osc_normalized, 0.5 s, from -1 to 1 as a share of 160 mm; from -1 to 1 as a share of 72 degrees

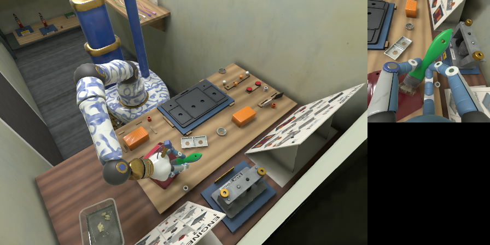R 597 -79 892, 15 80 -58, 89 -37 -28, 9, tips 0 -24 145, 4 5 145, -6 4 144. Base. Camera 882 -288 1574, -49 37 -79, 63 78 -2

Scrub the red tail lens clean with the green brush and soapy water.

[0.046, 0.181, -0.199, 0.000, 0.000, 0.000, 0.46, 0.000, 0.000, 0.000, 0.000, 0.000, 0.000, 0.000, 0.000, 0.000, 0.000, 0.000, 0.000]
